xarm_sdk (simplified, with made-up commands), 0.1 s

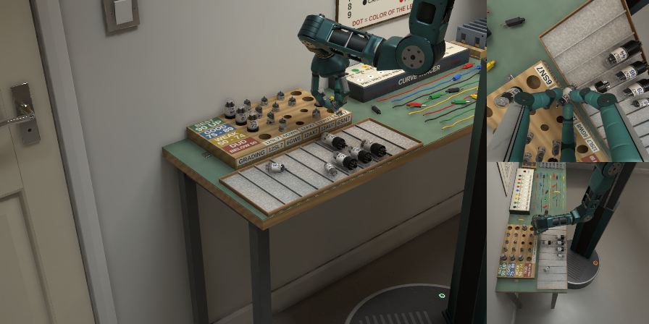R 255 -255 101, -15 -3 -99, 49 87 -10, 16, tips 0 -19 152, 11 6 150, -15 9 152. Base. Camera 588 1357 859, -4 -87 -49, -100 8 -4
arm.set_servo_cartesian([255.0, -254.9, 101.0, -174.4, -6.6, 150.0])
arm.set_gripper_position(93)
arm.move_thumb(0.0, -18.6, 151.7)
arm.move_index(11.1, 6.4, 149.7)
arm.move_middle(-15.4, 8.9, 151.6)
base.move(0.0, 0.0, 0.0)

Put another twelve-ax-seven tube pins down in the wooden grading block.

arm.set_servo_cartesian([314.5, -287.4, 99.7, -168.3, 9.1, 151.4])
arm.set_gripper_position(3)
arm.move_thumb(0.0, -14.0, 149.7)
arm.move_index(10.8, 6.2, 149.6)
arm.move_middle(-10.3, 6.1, 149.4)
